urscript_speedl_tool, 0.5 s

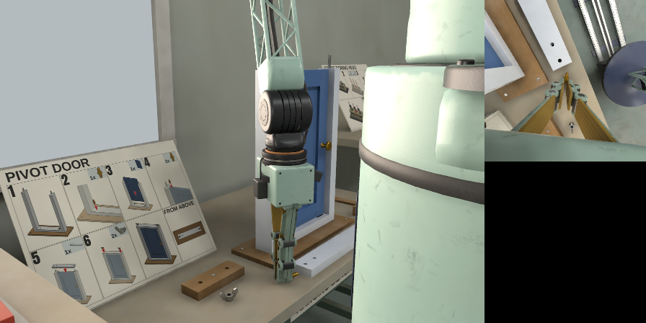R 82 430 821, 0 100 0, 28 0 -96, 6. Base. Camera 455, 0 23 97, 100 1 0

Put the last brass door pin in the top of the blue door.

speedl(in_tool([-0.031, 0.000, 0.000, 0.00, -0.01, 0.00]), a=5)
rq_move(224)
set_base([0.000, 0.000, 0.000])
